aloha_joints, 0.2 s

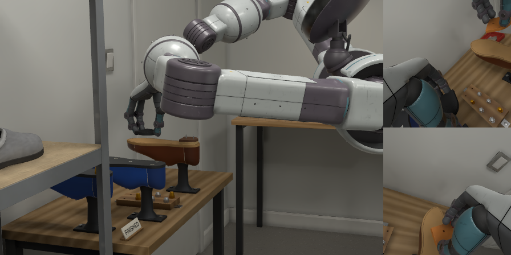R joints 13 128 27 124 80 -68 93, 670 -342 311, 3 1 -100, 84 -54 2, 38, tips 21 28 153, 30 83 155, 5 90 154. L joints 132 29 -85 110 71 -71 52, 698 -105 261, 0 -1 -100, -83 56 0, 48, tips 22 -23 153, 30 -91 155, 6 -92 154. Torso joints 328. Base. Camera 410 1650 567, 9 -98 -17, -100 -9 -1
[2.300, 0.500, -1.492, 1.928, 1.242, -1.238, 0.912, 0.40, 0.022, -0.023, 0.153, 0.030, -0.091, 0.155, 0.006, -0.092, 0.154, 0.219, 2.235, 0.479, 2.158, 1.402, -1.178, 1.616, 0.32, 0.021, 0.028, 0.153, 0.030, 0.083, 0.155, 0.005, 0.090, 0.154, 0.328, 0.000, 0.000, 0.000]

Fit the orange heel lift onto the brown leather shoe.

[2.300, 0.499, -1.492, 1.927, 1.241, -1.239, 0.912, 0.28, 0.027, -0.077, 0.132, 0.029, -0.055, 0.143, 0.006, -0.071, 0.148, 0.305, 2.232, 0.442, 2.246, 1.452, -1.315, 1.785, 0.19, 0.023, 0.041, 0.150, 0.029, 0.074, 0.152, 0.006, 0.084, 0.153, 0.328, 0.000, 0.000, 0.000]
